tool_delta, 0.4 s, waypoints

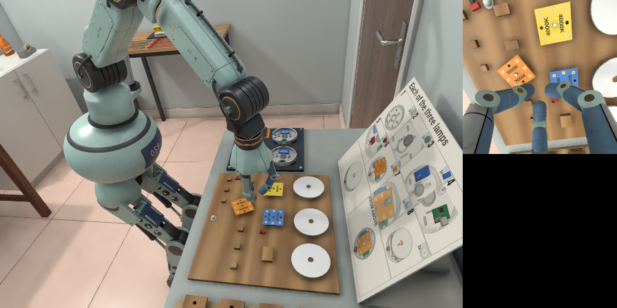R -17 531 527, -1 100 1, 63 1 -78, 17, tips 0 -16 147, 14 8 146, -14 8 147. Base. Camera 617, -9 61 79, 99 14 0

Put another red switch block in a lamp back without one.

R465556532499500513501t500500500i500500501m500500500 B500500500
